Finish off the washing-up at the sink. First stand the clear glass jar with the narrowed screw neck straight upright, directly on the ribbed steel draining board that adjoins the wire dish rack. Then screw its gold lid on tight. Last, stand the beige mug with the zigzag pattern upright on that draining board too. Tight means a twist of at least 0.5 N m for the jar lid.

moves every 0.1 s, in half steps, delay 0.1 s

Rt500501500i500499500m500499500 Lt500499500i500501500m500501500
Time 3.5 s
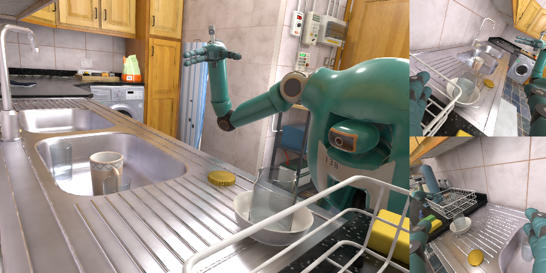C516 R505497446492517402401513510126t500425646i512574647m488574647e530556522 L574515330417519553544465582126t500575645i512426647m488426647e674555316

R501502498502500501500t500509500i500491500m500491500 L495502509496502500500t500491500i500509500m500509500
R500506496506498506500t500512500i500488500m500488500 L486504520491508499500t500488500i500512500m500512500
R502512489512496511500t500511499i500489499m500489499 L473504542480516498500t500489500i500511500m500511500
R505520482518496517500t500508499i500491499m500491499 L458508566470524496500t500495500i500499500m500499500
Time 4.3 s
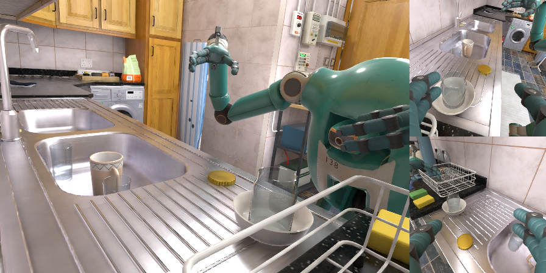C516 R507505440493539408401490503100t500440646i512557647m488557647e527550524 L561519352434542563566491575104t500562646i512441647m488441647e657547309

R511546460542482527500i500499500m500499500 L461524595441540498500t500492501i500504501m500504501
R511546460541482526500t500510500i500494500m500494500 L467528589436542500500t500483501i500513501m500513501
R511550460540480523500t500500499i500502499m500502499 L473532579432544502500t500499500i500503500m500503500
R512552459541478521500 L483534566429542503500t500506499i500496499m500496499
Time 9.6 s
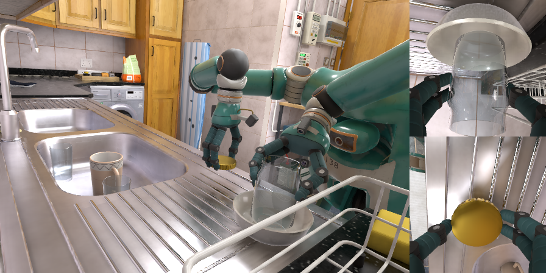C516 R516557408500600500438500422064t500457645i512538646m488538646e499512480 L535547355444557440574500432066t500543646i512460647m488460647e599477332

R443430532501470498500e505462531 L500464500
R441444531501470498500e508458530 L500476500
R446456526500472500500e508462526 L500484500
R460472521502480501500e506478522 L500492500
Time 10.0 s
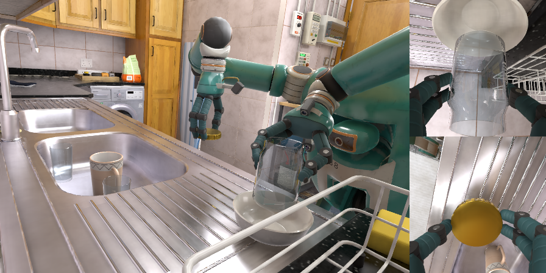C516 R504541414501600500454500411064t500457645i512538646m488538646e501502487 L535539355445557440573500432066t500543646i512460647m488460647e602473332

R478486515502488501500
R490492506
hold
hold
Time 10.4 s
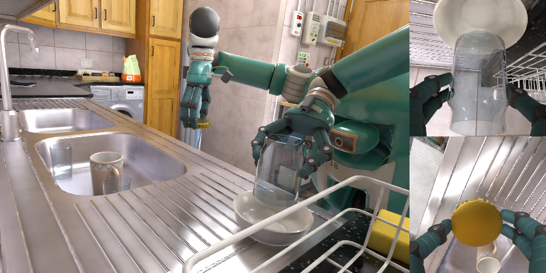C516 R498537418500600500464500407064t500457645i512538646m488538646e502498489 L535538355445557440574500432066t500543646i512460647m488460647e602472332

hold
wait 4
L496500507500504500500
L490502517500510500500
L482502531500518500500
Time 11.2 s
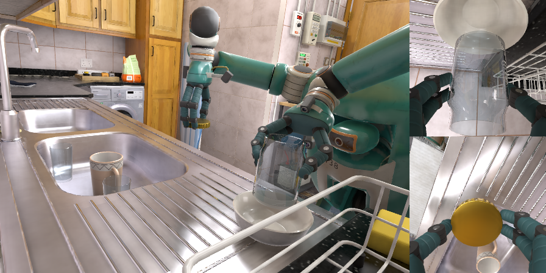C516 R498537418500600500464500407064t500457645i512538646m488538646e502498489 L535538355444557440573500431066t500543646i512460647m488460647e602472332

L475504543500524500500
L467504553500530500500
L463506560501534498500
L461506563501536498500
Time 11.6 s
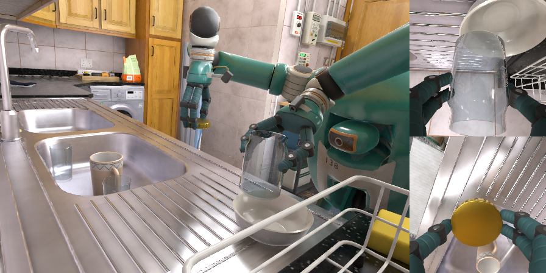C516 R498537418500600500464500407064t500457645i512538646m488538646e502498489 L529539364435557451560500420066t500543646i512460647m488460647e600473334

L460506562502538501500
L460506562502538501500
L461506563500536500500e487496518
R498500499 L461506563501536498500e489476531
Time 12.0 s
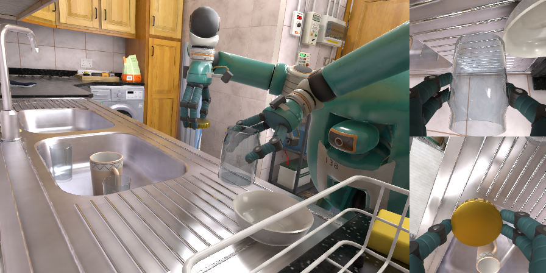C516 R498537418500600500464500407064t500457645i512538646m488538646e502498489 L520540379424558471536500407066t500543646i512460647m488460647e597475336

L461512563501536498500e487472539
R500502500 L465530554502532501500e482484540
L473548542500526500500e475500539
R500500500 L484550523500516500500e479506529
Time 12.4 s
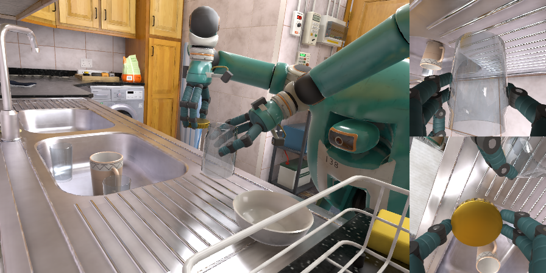C516 R498537417500600500464500407064t500457645i512538646m488538646e502498489 L512544393419558491511501401066t500543646i512460647m488460647e593471344

L495544509e482516515
L502536501
L501524498t500482497i500516498m500515498
Lt500494500i500505500m500505500
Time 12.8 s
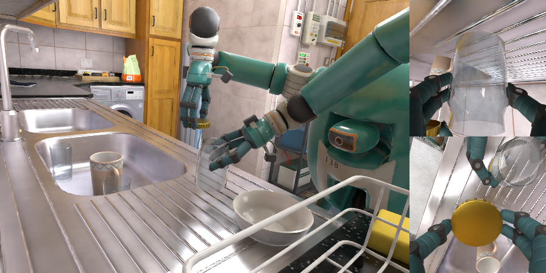C516 R498537417500600500464500407064t500457645i512538646m488538646e502498489 L510554396419558497504501400066t500543646i512460647m488460647e589474348

Lt500501500i500499500m500499500
Lt500502500i500498500m500498500
Lt500503500i500497500m500497500
Lt500503500i500496500m500496500
Lt500508500i500491500m500490500
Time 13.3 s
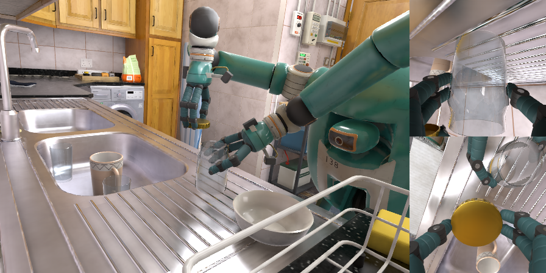C516 R498537417500600500464500407064t500457645i512538646m488538646e502498489 L510555396419558497504501400072t500546646i512457647m488458647e589475347

L502504501501500503500t500506500m500492500
L503512499499500509500i500495500
L505520499498500515500
L506526501498500520500
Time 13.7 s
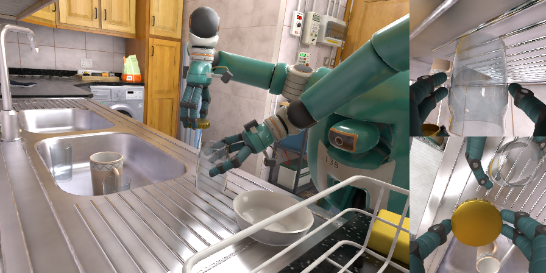C516 R498537417500600500464500407064t500457645i512538646m488538646e502498489 L510556396417556497504501400086t500553646i512449647m488449647e588477347

L504522500499500518500
L503514502499500513500
L502506501
hold
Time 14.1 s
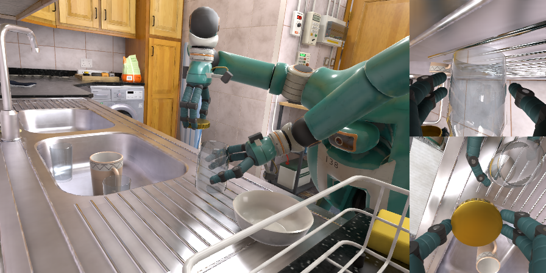C516 R498537417500600500464500407064t500457645i512538646m488538646e502498489 L511560396411545496504500400087t500553646i512449647m488449647e586486345

hold
R502500497 Lt500495500i500504500m500504500
R505500491 Lt500494500
R510498483 Li500505500m500504500
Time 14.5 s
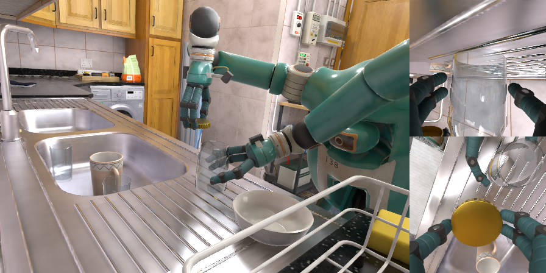C516 R499537417500600500464500407064t500457645i512538646m488538646e502498489 L511561396411545496504500400083t500550646i512450647m488451647e586487345

R515496474 Li500505500m500505500
R520494461 Li500505500
R524494454e495494456 Lt500499500i500505500m500505500
R527496449e498484451 Lt500498500i500505500m500505500
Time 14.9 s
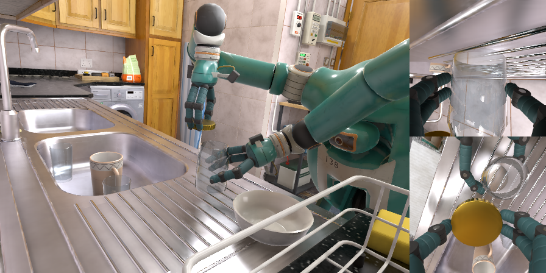C516 R502536410500600500464500407064t500457645i512538646m488538646e501499483 L511561396411545496504500400074t500547646i512456647m488456647e586486345

R530496448e499488449 Lt500497500i500505500m500505500
R528500451 Lt500501500i500505500m500499500
R521512459 Lt500497500i500503500m500503500
R516516468 Lt500487499i500509499m500510499
